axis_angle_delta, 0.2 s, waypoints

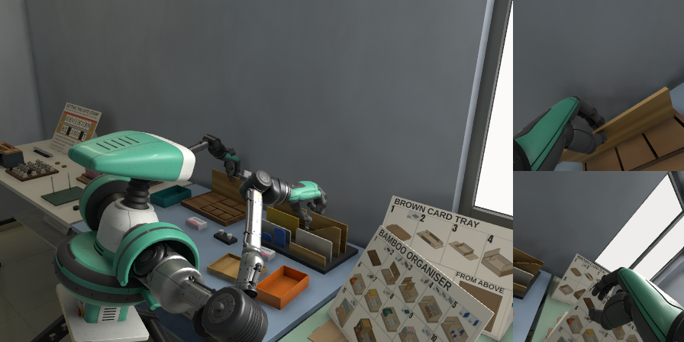R 498 -261 1097, 49 0 -87, 87 0 49, 20, tips 15 30 125, 24 64 126, 6 65 125, -10 40 66, -22 39 59. L 699 577 889, 4 5 -100, -95 -31 -5, 1, tips 16 -37 124, 24 -53 125, 7 -55 125, -10 -43 56, -22 -42 51. Base. Camera -199 -1136 1605, 48 81 -33, 86 -51 1

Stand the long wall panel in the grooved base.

right position: 0.0 0.0 0.0; gripper: 2.0; thumb: 0.0 0.0 0.0; index: 0.0 0.0 0.0; middle: 0.0 0.0 0.1; ring: 0.0 0.0 0.0; little: 0.0 0.0 0.0
left position: 0.0 0.0 -0.1; rotation: 0.85 0.35 -0.38 0.1; gripper: 0.0; thumb: 0.2 -1.4 -0.5; index: -0.3 0.6 -0.2; middle: -0.1 0.6 -0.3; ring: 0.0 0.1 0.0; little: 0.0 0.0 0.0
base: 0.0 0.0 0.0
